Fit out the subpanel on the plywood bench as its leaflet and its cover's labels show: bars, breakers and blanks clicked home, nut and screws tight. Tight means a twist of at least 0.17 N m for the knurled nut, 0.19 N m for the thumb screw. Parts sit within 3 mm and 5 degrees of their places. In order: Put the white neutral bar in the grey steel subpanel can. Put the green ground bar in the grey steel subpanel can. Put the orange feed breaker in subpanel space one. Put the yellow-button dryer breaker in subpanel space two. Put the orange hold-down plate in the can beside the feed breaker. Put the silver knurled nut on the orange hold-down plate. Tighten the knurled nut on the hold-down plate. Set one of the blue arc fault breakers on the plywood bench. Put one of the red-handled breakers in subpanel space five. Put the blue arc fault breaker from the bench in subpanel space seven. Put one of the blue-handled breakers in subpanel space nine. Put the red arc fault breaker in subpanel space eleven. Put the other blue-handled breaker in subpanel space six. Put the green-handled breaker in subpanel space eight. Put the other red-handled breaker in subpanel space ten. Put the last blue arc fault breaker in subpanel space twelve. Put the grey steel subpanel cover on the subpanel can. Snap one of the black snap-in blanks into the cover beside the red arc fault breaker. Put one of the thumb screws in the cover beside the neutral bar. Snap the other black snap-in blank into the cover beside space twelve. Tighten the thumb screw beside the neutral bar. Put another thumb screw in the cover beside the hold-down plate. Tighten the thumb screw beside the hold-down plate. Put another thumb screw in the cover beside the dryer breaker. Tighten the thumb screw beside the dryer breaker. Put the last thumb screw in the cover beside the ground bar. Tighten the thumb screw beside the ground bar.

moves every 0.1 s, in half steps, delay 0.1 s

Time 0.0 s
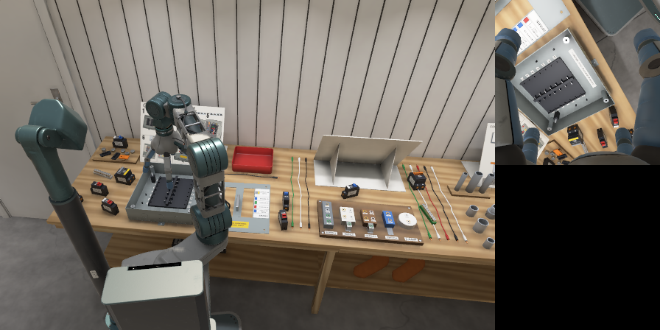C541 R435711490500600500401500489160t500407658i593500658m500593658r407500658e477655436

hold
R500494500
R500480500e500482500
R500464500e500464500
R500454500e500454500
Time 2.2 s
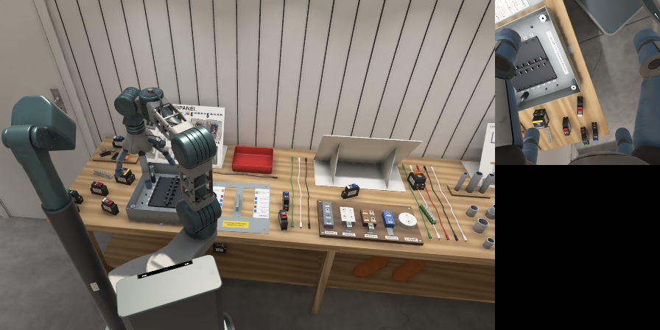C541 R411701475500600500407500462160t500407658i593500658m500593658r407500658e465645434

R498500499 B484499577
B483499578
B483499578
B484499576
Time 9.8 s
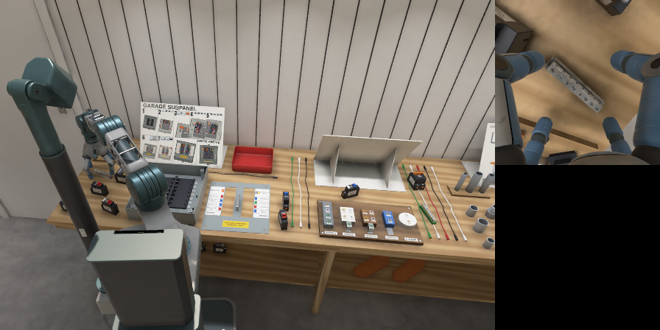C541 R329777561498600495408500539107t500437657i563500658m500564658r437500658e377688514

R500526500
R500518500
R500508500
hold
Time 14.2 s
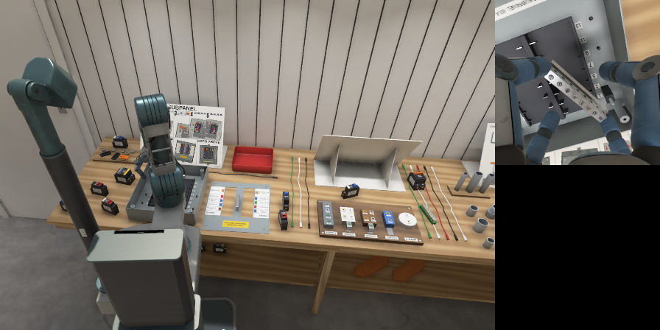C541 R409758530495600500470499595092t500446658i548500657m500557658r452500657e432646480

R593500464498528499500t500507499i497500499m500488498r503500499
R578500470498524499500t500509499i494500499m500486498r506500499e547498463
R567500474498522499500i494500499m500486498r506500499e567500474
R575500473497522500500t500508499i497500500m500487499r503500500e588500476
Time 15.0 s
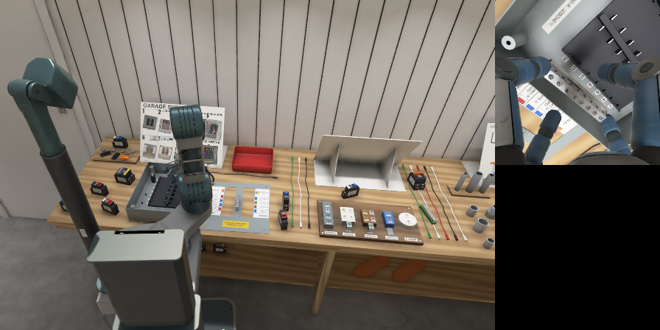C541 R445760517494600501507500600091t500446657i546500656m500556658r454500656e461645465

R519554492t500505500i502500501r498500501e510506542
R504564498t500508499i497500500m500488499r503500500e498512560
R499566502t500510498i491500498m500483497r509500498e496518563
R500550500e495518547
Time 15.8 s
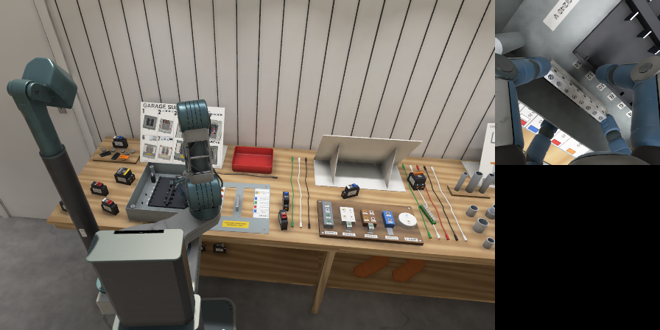C541 R447776516494600501510500600091t500446658i544500656m500556658r456500656e462649480

Rt500505500i505500501m500493500r495500501
R499502502501500498500
R499506502t500507499i498500500m500489499r502500500
R499510502500500497500t500509499i494500499m500485498r506500499
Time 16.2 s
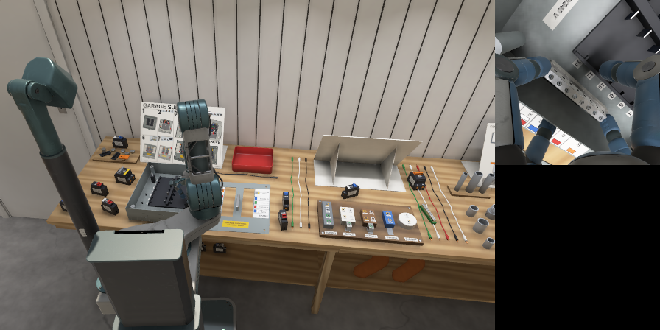C541 R447776516494600501510500600092t500446658i548500657m500557658r452500657e461649480

R500510500e501508506
R500510500t500507499i497500499m500487498r503500499e505510504
R500510500t500506499i502500500m500490499r498500500e502506504
R500510500t500505499i504500501m500492499r496500501e501506506
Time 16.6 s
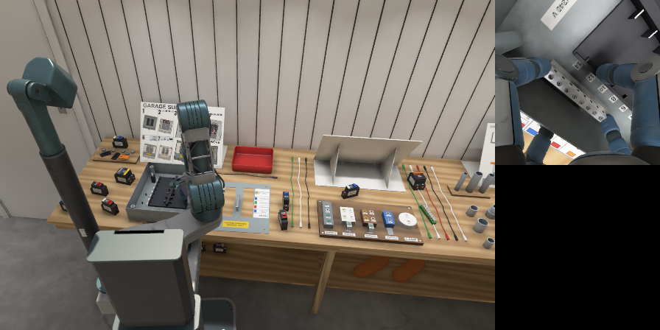C541 R447779516495600501510500600091t500446658i543500656m500556658r457500656e461651482

R499510502t500504499i505500501m500493499r495500501e501508506
R500510500i504500501r496500501e501508506
R500512500e501508506
R500514500t500507500i497500500m500489499r503500500e499510507
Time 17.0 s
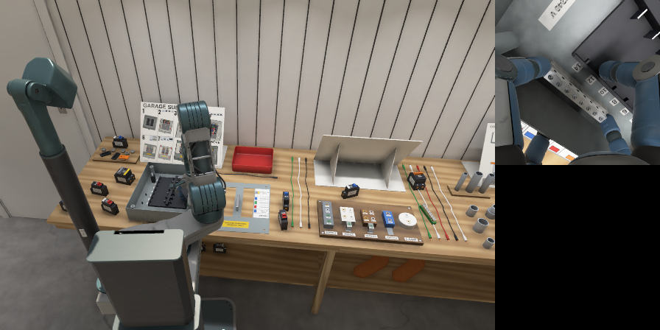C541 R447780516495600501510500600092t500445657i548500657m500556657r452500657e462652483

R501518498t500510499i492500498m500485498r508500498e499510507
R503520500t500509500i495500499m500488499r505500499
R503524500m500488499
R502528501t500509500i496500499m500487499
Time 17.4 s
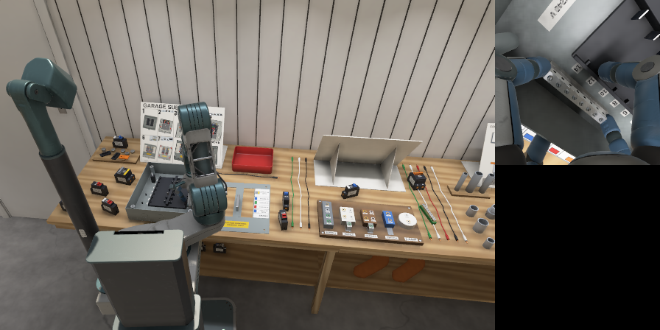C541 R447781516495600501510500600091t500445657i546500657m500556657r458500656e462653483

R500500503500500500500t500507500i498500500m500489500r498500500
R502500501
Ri499500500
Rm500491499
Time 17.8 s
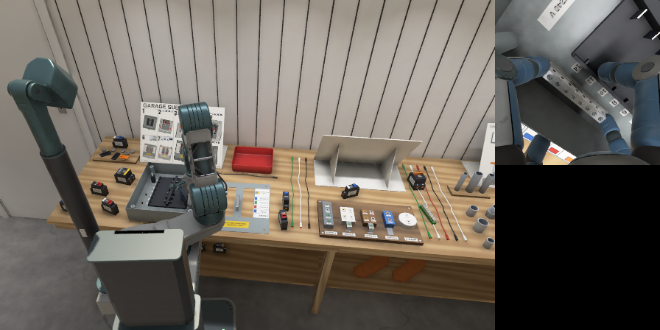C541 R447780516494600501510500600092t500445657i546500657m500556657r456500656e462653482

hold
hold
R501500498
R501496498
R502494501
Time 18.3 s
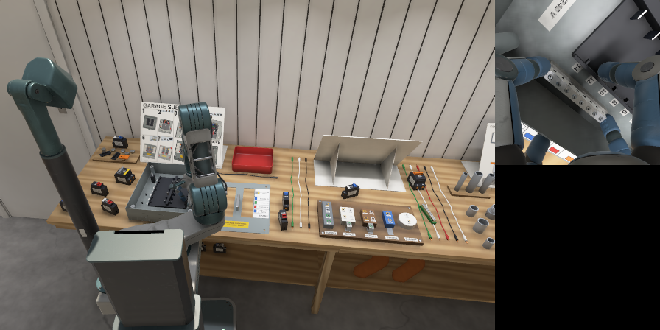C541 R447780516495600501510500600091t500446657i546500657m500556657r456500656e462653482

R502490501r499500500e506500489
Ri501500500r498500500e506500489
Rt500506500m500492500r498500501
hold
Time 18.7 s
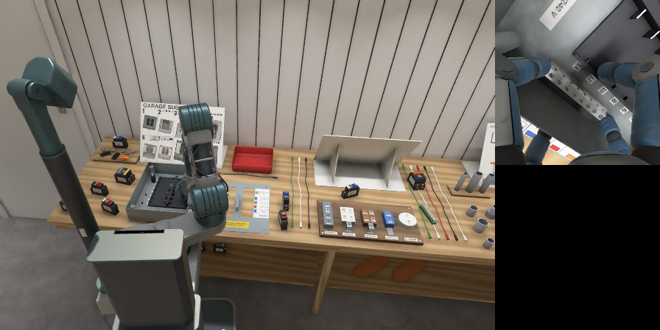C541 R447779516495600501510500600091t500445658i546500657m500556657r454500656e463653480

R500496500t500506499m500491499
Rt500505499m500493499
R500500500t500502500m500498500
Rt500499500i501500500m500501500r499500500
R500498500t500497500i503500500m500503500r497500500
R500490500t500495500i506500500m500505500r495500500
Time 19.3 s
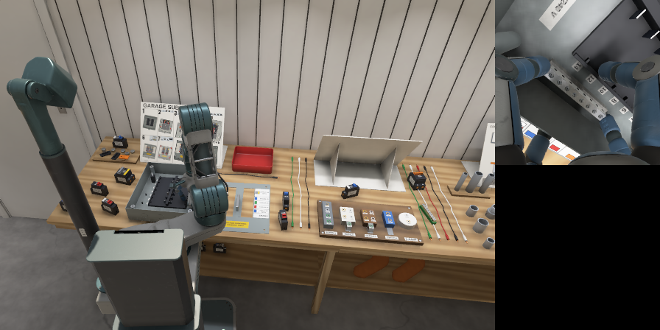C541 R447779516495600501510500600094t500444658i546500657m500557658r453500657e463652480

R500456500t500489500i516500501m500510500r485500500
R500418500t500493500m500506500r486500500
R501398498t500498499m500502499r489500500
R501402498t500501500i505500500m500499500
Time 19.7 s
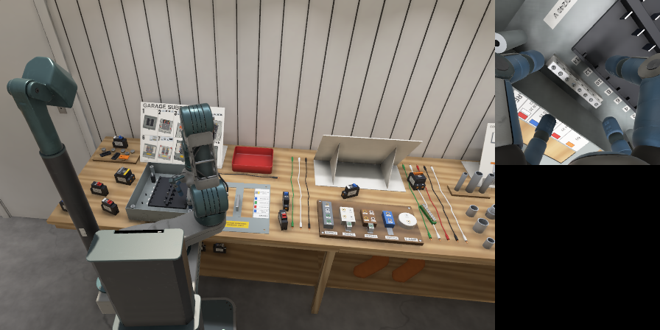C541 R447767516495600501510499600110t500435658i560500657m500565658r440500657e467647468

R500440500t500501500m500499500
R500480500
hold
hold
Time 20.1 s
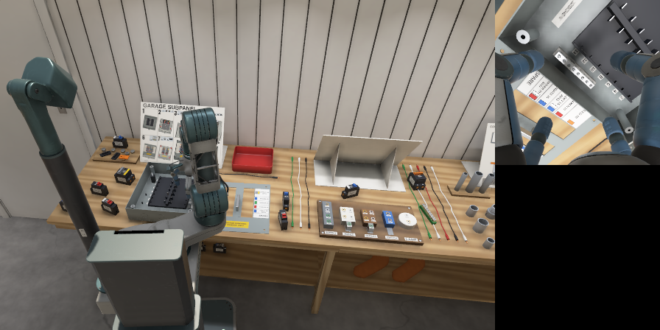C541 R447757516495600501510499600108t500436658i563500657m500564658r437500657e469646462

hold
B497500495
B492500487
B486500477
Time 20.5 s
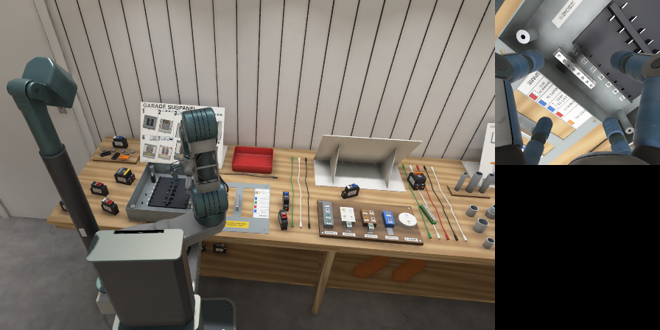C541 R448757515495600501510500599108t500436658i563500657m500564658r437500657e470646461

R501498498 B480501468
B475501459
B470501453
R501500498 B465502446
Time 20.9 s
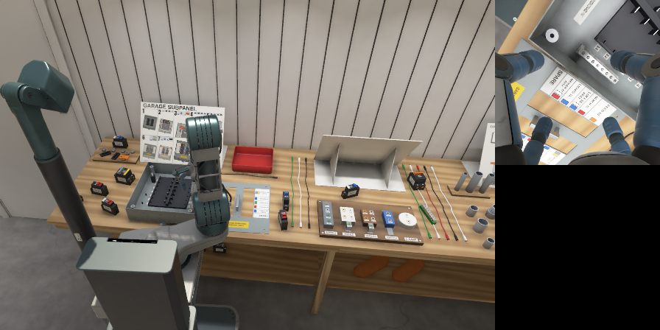C541 R458757504495600501521500598108t500436658i563500657m500564658r437500657e475646446

R501500498500502500500 B461502438
B458503434
B455503430
B452503426
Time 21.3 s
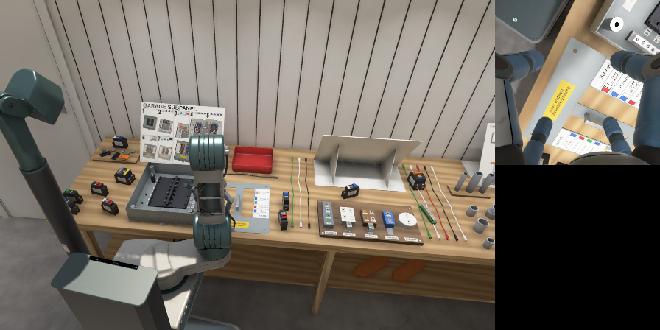C541 R474757480495600502540500592108t500436658i563500657m500564658r437500657e479646419

B450504424
B449504421
B449504421
B449504422
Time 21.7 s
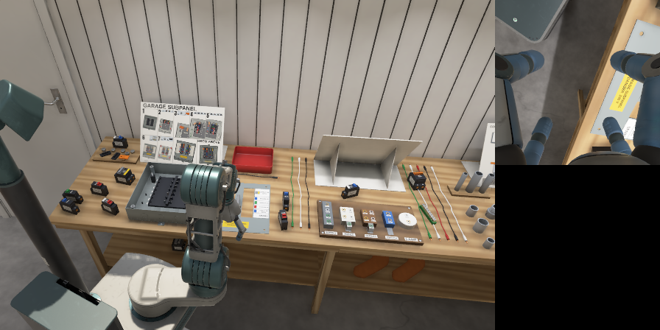C541 R487757448496600503561500579108t500436658i563500657m500564658r437500657e477646387

B450504422
B452504425
R500500500 B454504429
B456503434
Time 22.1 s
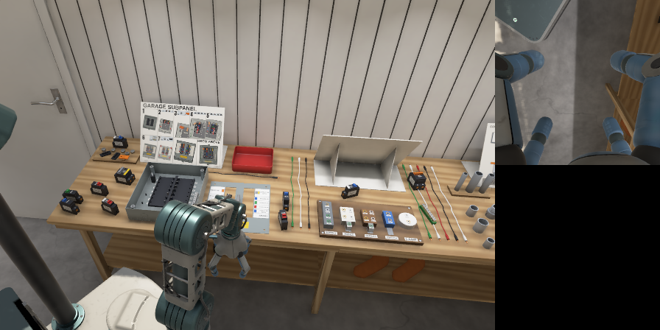C541 R491757413497600504578500562108t500436658i563500657m500564658r437500657e467646357

B460503440
R499500502 B464502445
B468502452
B473502459
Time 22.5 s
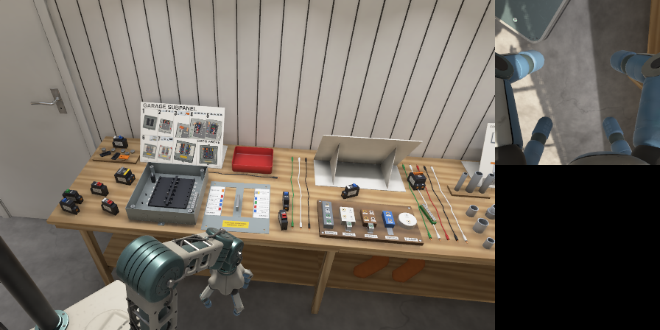C541 R489757386498600505588500547108t500436658i563500657m500564658r437500657e455646336

B479501467
B484501477
R500500503 B490501484
R500500503 B496501491
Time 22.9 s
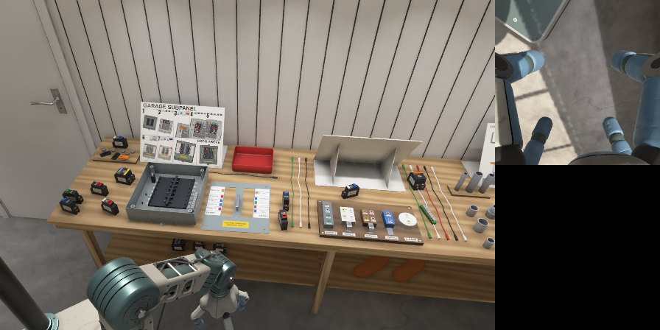C541 R485757373498600505592500539108t500436658i563500657m500564658r437500657e449646328

B501501496
B507501496
B514501493
B520501490
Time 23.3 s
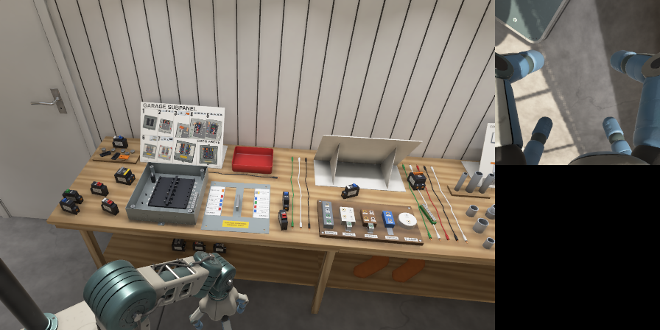C541 R486756373498600505592500538108t500436658i563500657m500564658r437500657e451646329

B526500486
B531500484
B537500483
R500500500500498500500 B542500482
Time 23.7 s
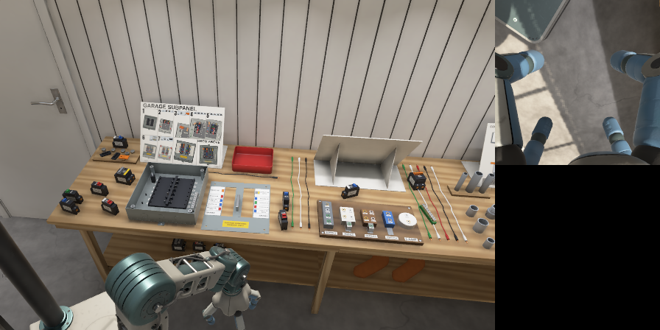C541 R498757377498600505593500536108t500436658i563500657m500564658r437500657e463646334

B547499480
B551499478
B555498478
B559498478
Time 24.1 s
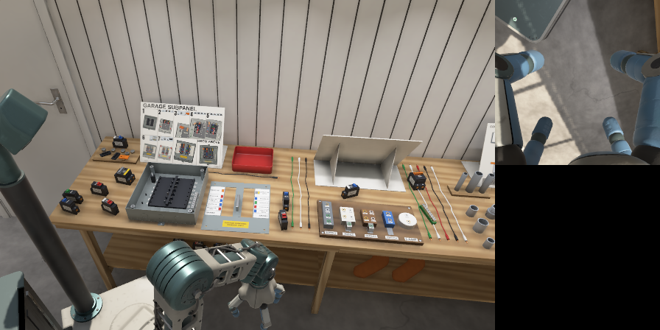C541 R518757383499600505595499533108t500436658i563500657m500564658r437500657e482646342

B563498479
B566498479
B568498478
B570497478
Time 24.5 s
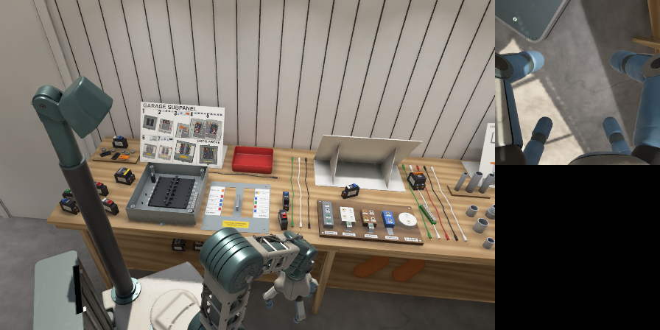C541 R546757389499600505596500527108t500436658i563500657m500564658r437500657e507646350

B571497478
B572497480
B573498482
B573498482
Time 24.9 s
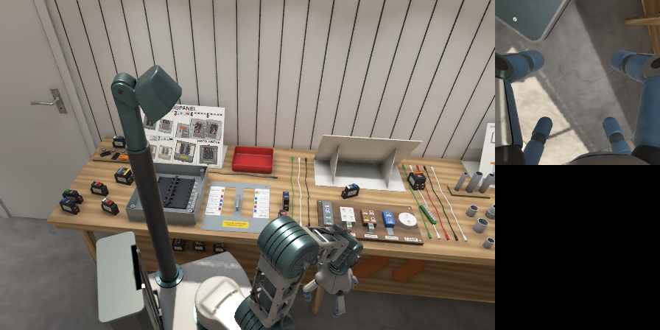C541 R577757394499600505598500520108t500436658i563500657m500564658r437500657e536646358

B571498481
B570498480
B569498481
B567498482
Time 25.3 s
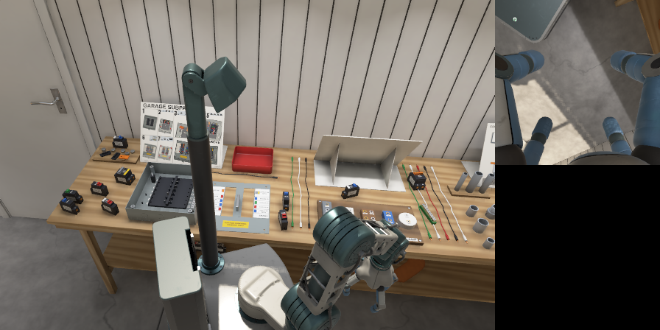C541 R608757397500600505599500514108t500436658i563500657m500564658r437500657e565646364

B564498483
B561498485
B557499486
B553499487
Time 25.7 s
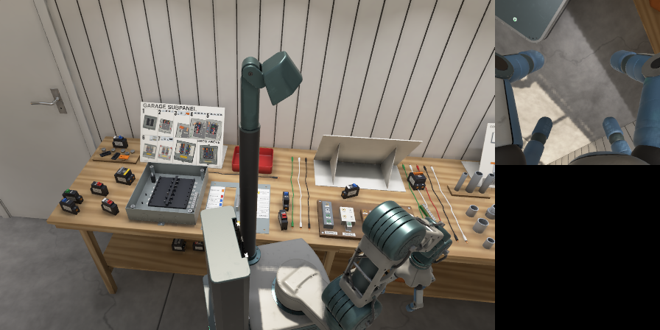C541 R636757398500600505600500508108t500436658i563500657m500564658r437500657e590646367

B549499487
B544499487
B539499490
B533499491
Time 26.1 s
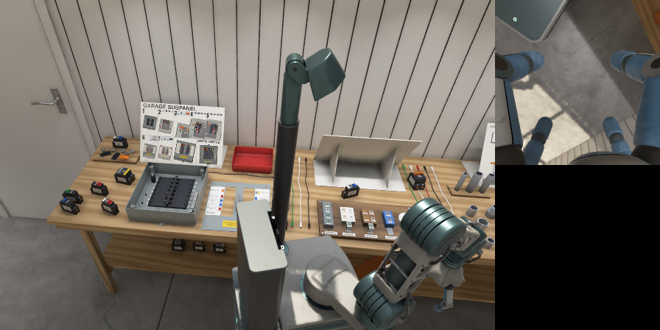C541 R657757398500600505600500504108t500436658i563500657m500564658r437500657e609646369

B528499493
B522499495
B516499498
B510500499
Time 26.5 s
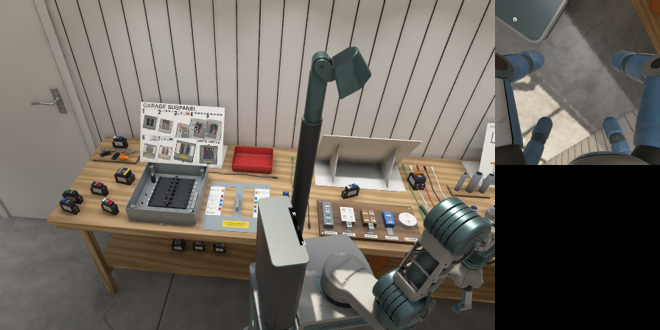C541 R668757397500600505600500502108t500436658i563500657m500564658r437500657e618646370

B505500499
hold
hold
R511500544499498502500 B500500500
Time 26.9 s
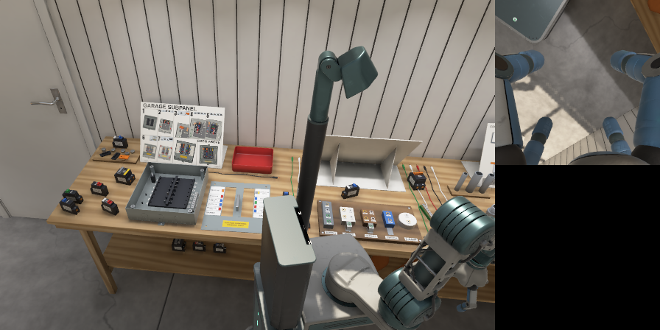C541 R670757398500600505600500502108t500436658i563500657m500564658r437500657e620646370

R524502588498496503500
R532504610496494505500
R529502608498494503500
R529500605500494503500
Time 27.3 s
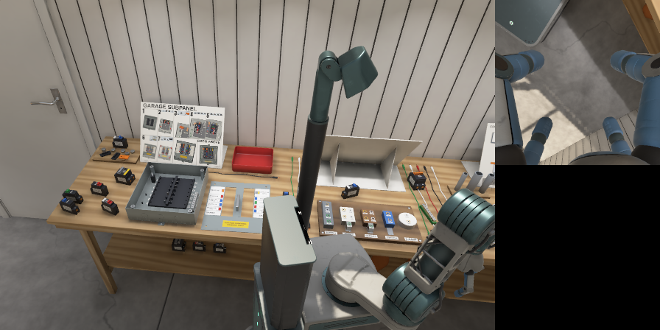C541 R675757416498600503600502505108t500436658i563500657m500564658r437500657e632648383

R529502608500494503500
R529502605498494503500
R529502605498496503500
R529502608500496503500
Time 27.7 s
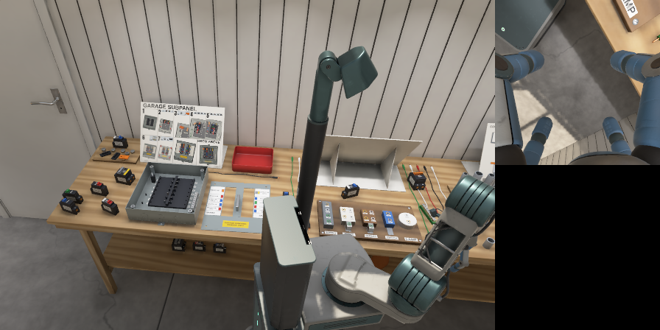C541 R681757438495600501599505509108t500436658i563500657m500564658r437500657e643652399

R529502608500494503500
R529500605498494503500
R529502605498494503500e540540581
R528502606500494503500e537544576
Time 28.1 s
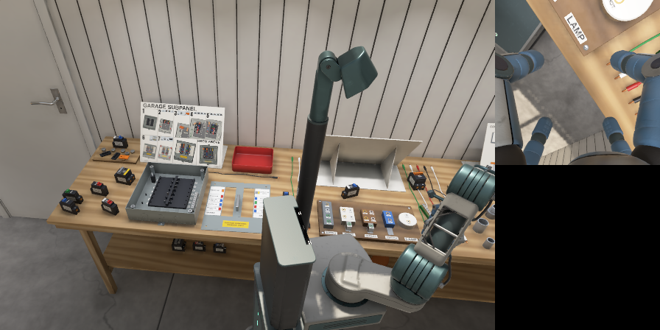C541 R687757461491600500599509512108t500436658i563500657m500564658r437500657e652659417

R529502605500496503500
R529502605500496503500
R531504606500494503500
R529504602500494503500
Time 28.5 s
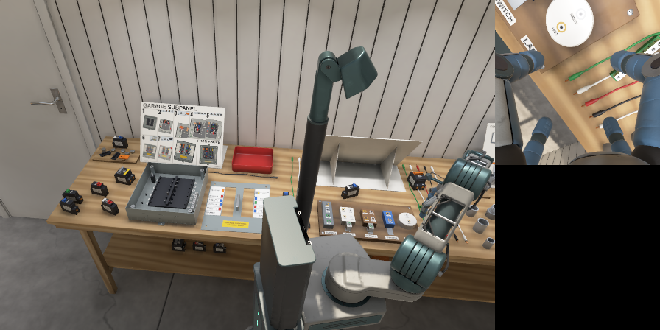C541 R694758484488599498598512516108t500436658i563500657m500564658r437500657e660669435

R526506592499494502500
R520522572499496502500
R512540546
R507556521
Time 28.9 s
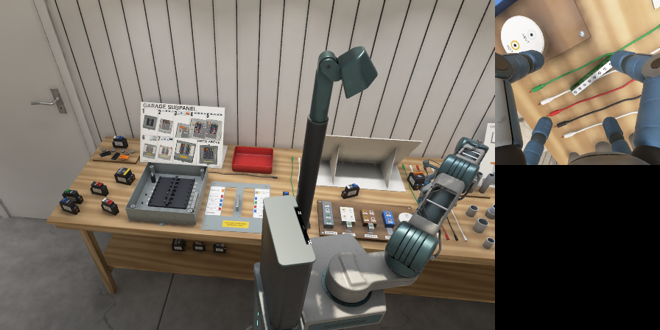C541 R698761502486599497597515519108t500436658i563500657m500564658r437500657e665681450

R503558505
R500538500
R500514500
hold
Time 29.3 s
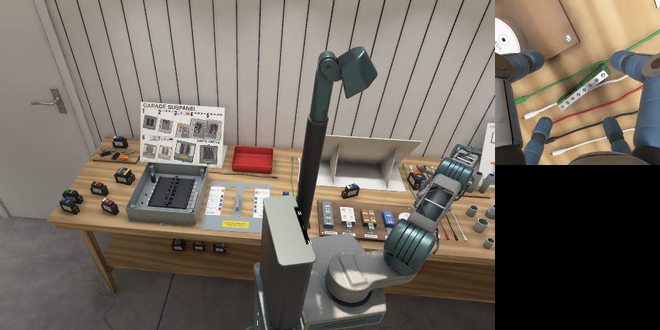C541 R699771503486599497597514519108t500436658i563500657m500564658r437500657e666684452

hold
R511514496500504500500
R519526489501508498500
R515532491
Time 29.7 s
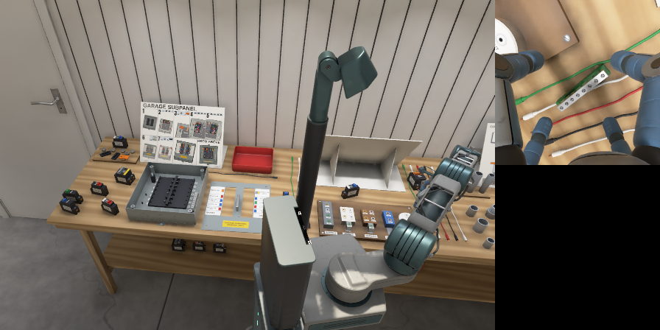C541 R700773503486599497597514517108t500436658i563500657m500564658r437500657e667686451

R505530497
R500530500500500500500
R500528500
R501516498
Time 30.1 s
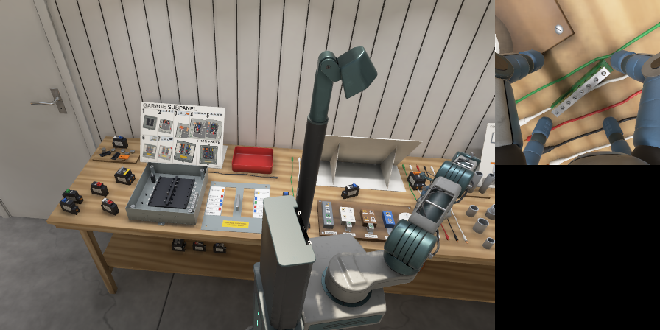C541 R702779502487599498598514516108t500436658i563500657m500564658r437500657e668689452

R500504500
hold
Rt500506500i494500500m500494500r506500500
Rt500501500i498500500m500499500r502500500
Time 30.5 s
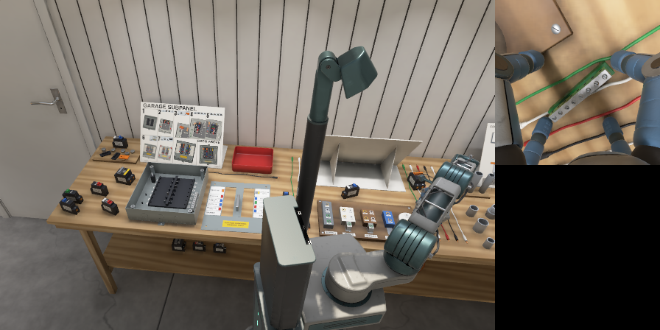C541 R702781502487599498598513516106t500438658i562500657m500563658r438500657e668689452

Rt500509499i484500499m500485499r516500499
Rt500504500i495500500m500496500r505500500
Rt500505500i495500500m500495500r505500500
Rt500504500i493500500m500494500r507500500
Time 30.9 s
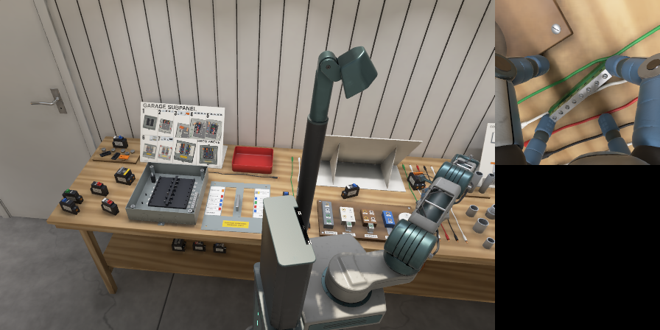C541 R702781502487599498598513516091t500444657i556500657m500555658r444500657e668689452

Rt500517497i473500495m500473494r527500495
Rt500529492i455500485m500457484r545500485
Rt500525492i453500483m500462484r547500483
Rt500487503i497500500m500521505r503500500
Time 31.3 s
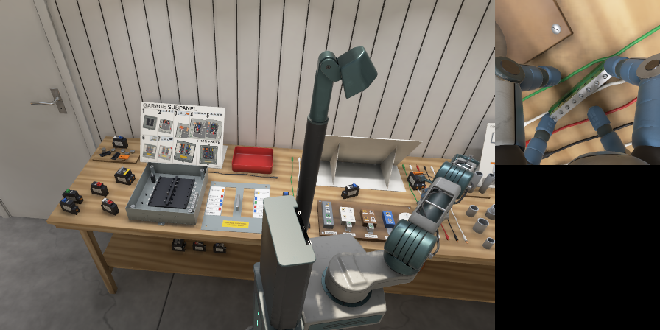C541 R702781502487599498598513516028t500470651i554500657m500518646r446500657e668689452

Ri497500500m500534511
Ri496500500
Ri494500500r505500500
R500496500r506500500
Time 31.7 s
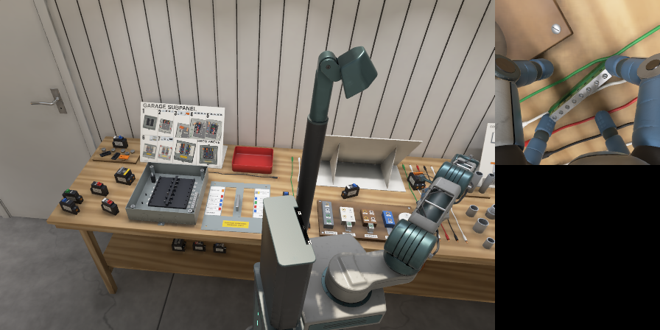C541 R702781502487599498598513516082t500448657i556500658m500550657r444500658e668689452

R500488500i493500499r507500499
R500476500i492500499e499496492
R500464500i491500499r508500499
R501452498i491500499r509500499
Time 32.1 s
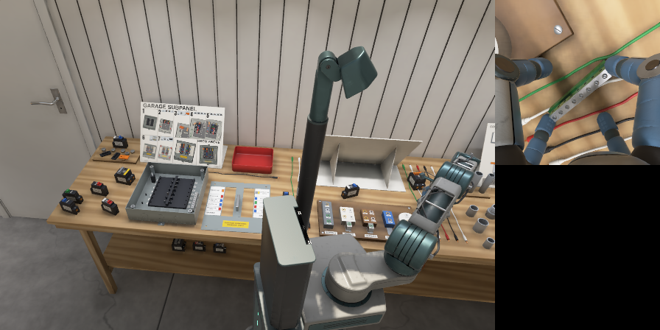C541 R702776502487599498598513516084t500448657i555500658m500551657r444500658e667688451

R500444500i490500499r510500499
R498462499
R500486500i489500499r511500499
R500500500i488500498r512500499
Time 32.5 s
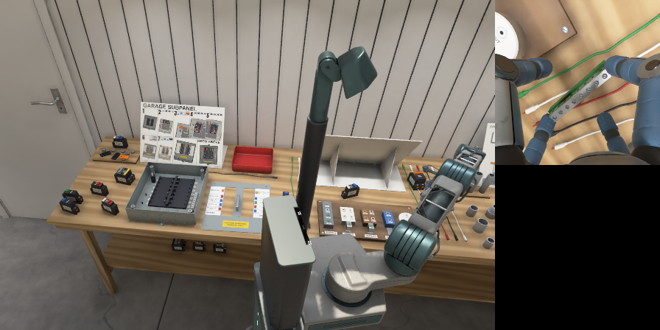C541 R702768502487599498598513516084t500448657i555500658m500551657r445500658e667684450

hold
Ri487500498r513500499
hold
Ri487500498r514500498
Ri486500498r515500498
R500486500
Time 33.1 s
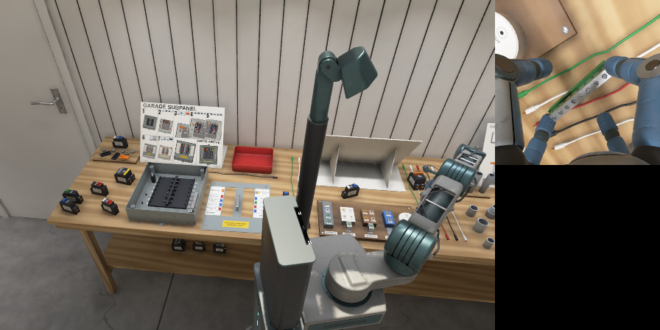C541 R702768502487599498598513516084t500448657i555500658m500551657r445500658e667684450

R500448500i485500498r516500498
R500424500r517500498
R498446499i484500498r517500497
Ri483500498r518500497
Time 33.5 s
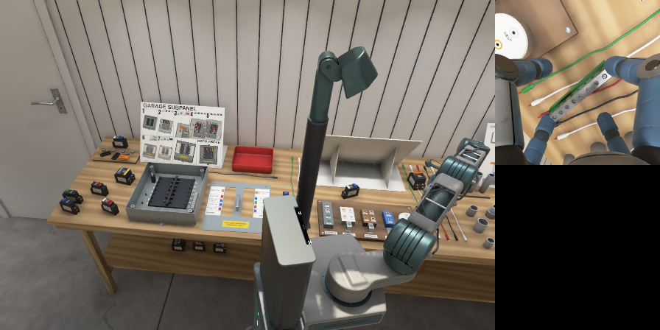C541 R702758502487599498598513516084t500448657i555500658m500551657r445500658e666679449

hold
R500500500i482500497r519500497
hold
Ri481500497
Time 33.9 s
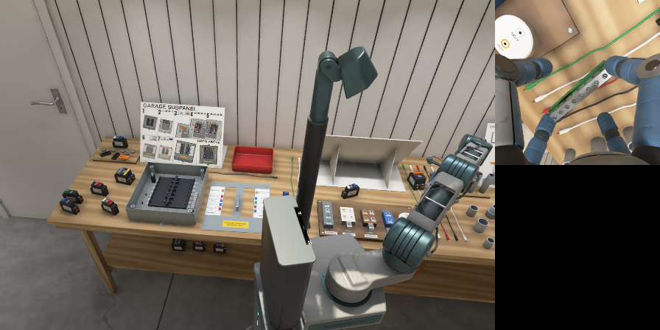C541 R702757502487599498598513516084t500448657i555500658m500551657r445500658e666679450

Ri480500497r520500496
hold
Ri479500496r521500496
Rr521500496 B499500499
Ri478500496r522500496 B497500498
B496500498
